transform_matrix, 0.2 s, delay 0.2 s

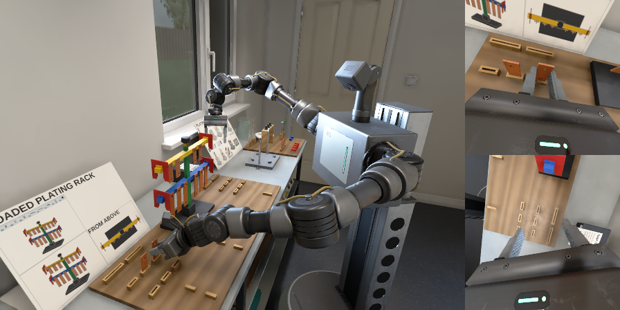R 561 -338 250, 3 38 -92, 100 -8 0, 76. L 798 182 67, 71 -41 -57, -50 -86 0, 24. Base. Camera 671 915 654, -14 -92 -36, -99 15 1
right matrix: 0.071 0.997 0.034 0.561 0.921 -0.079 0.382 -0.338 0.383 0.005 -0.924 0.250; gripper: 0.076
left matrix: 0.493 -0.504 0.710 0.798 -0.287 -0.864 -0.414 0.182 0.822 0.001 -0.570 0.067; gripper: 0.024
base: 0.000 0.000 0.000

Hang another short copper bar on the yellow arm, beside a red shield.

right matrix: 0.071 0.997 0.035 0.561 0.921 -0.079 0.382 -0.338 0.384 0.005 -0.924 0.250
left matrix: 0.528 -0.502 0.685 0.751 -0.308 -0.865 -0.397 0.138 0.791 -0.002 -0.612 0.124; gripper: 0.000
